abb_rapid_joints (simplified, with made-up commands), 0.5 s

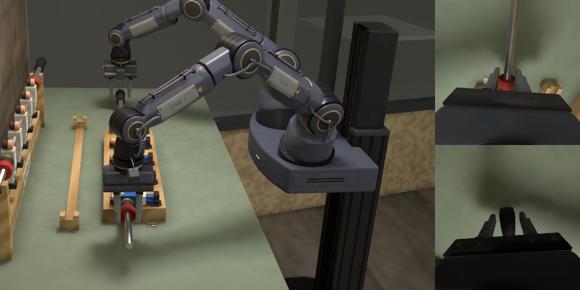R joints -1 54 -43 63 8 58 63, 570 -454 62, 0 -18 -98, -100 1 0, 52. L joints 14 52 -20 55 -3 66 65, 580 453 60, 0 1 -100, 100 -1 0, 34. Torso joints 537. Base. Camera 638 1759 779, -18 -91 -38, -98 17 6
T_ROB_R: MoveAbsJ [-0.7,54.2,-43.5,63.4,7.8,57.8,63.0], v10, fine, tool0;
T_ROB_R: g_MoveTo 51.9;
T_ROB_L: MoveAbsJ [14.0,51.9,-20.0,55.2,-3.0,65.5,65.1], v10, fine, tool0;
T_ROB_L: g_MoveTo 34.5;
Set_torso [537.4];
Set_base [0.0,0.0,0.0];

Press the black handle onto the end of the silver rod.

T_ROB_R: MoveAbsJ [-1.2,53.4,-43.7,63.2,7.5,58.9,63.1], v10, fine, tool0;
T_ROB_L: MoveAbsJ [13.6,51.1,-20.1,55.0,-3.1,66.5,65.1], v10, fine, tool0;
Set_base [0.1,0.0,0.0];
